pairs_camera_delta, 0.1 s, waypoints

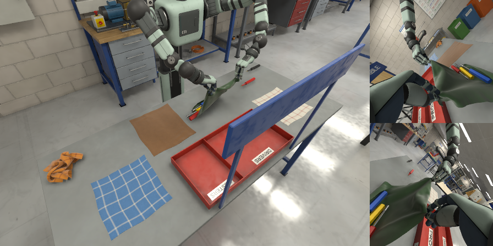R 124 -162 943, 19 62 76, 91 -40 9, 0, tips 13 44 102, 19 50 105, 4 32 102, -11 39 102. L 285 -253 1016, -13 79 60, 71 -35 61, 0, tips 10 -35 104, 18 -41 105, 7 -43 106, -11 -38 102. Base. Camera 770, -1 -69 -72

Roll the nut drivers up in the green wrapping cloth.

R: position x=-3 y=-13 z=-14 rotation rx=+1.1 ry=+2.5 rz=-1.6 grip=+1 thumb thumb_x=+3 thumb_y=+19 thumb_z=-12 index index_x=-2 index_y=-17 index_z=-7 middle middle_x=+0 middle_y=-3 middle_z=-2 ring ring_x=+0 ring_y=+1 ring_z=+0 | L: position x=-8 y=-16 z=-11 rotation rx=-2.1 ry=-2.7 rz=+0.9 thumb thumb_x=+6 thumb_y=-29 thumb_z=-15 index index_x=-3 index_y=+18 index_z=-9 middle middle_x=-3 middle_y=+10 middle_z=-5 ring ring_x=+0 ring_y=-1 ring_z=+0 | base forward=+0 left=+0 turn_left=+0.0
